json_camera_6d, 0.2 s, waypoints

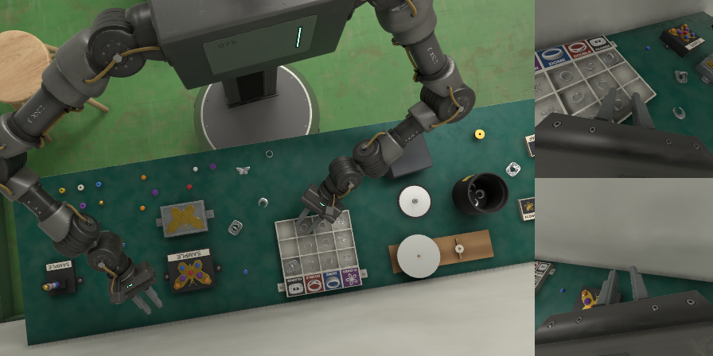R -298 332 1181, 40 76 51, -87 50 -5, 22. L 105 137 1299, -47 71 52, -81 -58 6, 27. Base. Camera 1354, 0 -11 -99
{"right": {"position": [-0.298, 0.332, 1.181], "rotation": [0.295, 0.422, -0.857, -0.866, 0.497, -0.053], "gripper": 0.022}, "left": {"position": [0.105, 0.137, 1.299], "rotation": [-0.344, 0.393, -0.853, -0.811, -0.581, 0.059], "gripper": 0.027}, "base": [0.000, 0.000, 0.000]}

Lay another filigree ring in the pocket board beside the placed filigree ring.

{"right": {"position": [-0.298, 0.332, 1.181], "rotation": [0.295, 0.423, -0.857, -0.866, 0.497, -0.053], "gripper": 0.022}, "left": {"position": [0.076, 0.122, 1.278], "rotation": [-0.344, 0.386, -0.856, -0.811, -0.581, 0.064], "gripper": 0.027}, "base": [0.000, 0.000, 0.000]}
